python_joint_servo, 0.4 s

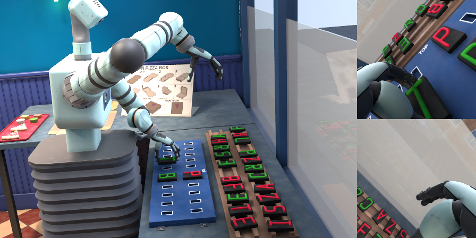R joints 107 76 -71 122 -126 100 -139, 440 -177 427, 0 0 -100, 100 0 0, 81, tips 13 -10 103, 18 89 104, 3 90 105. L joints 27 27 -71 131 41 -132 126, 282 51 57, 0 0 -100, -100 0 0, 67, tips 13 -1 105, 17 -81 106, 3 -82 105. Torso joints 308. Base. Camera 349 -1604 743, 0 95 -30, 100 -2 -8
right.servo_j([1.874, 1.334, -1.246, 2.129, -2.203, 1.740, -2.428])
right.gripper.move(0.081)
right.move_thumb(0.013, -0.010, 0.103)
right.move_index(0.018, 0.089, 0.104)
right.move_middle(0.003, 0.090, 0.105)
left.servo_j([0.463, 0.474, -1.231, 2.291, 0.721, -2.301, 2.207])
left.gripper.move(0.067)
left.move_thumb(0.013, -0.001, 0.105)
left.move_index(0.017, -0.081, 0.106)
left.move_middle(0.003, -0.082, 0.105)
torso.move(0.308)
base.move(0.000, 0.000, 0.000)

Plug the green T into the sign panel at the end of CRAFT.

left.servo_j([0.474, 0.497, -1.282, 2.253, 0.657, -2.209, 2.198])
left.gripper.move(0.053)
left.move_thumb(0.016, -0.043, 0.097)
left.move_index(0.017, -0.051, 0.105)
left.move_middle(0.004, -0.066, 0.104)
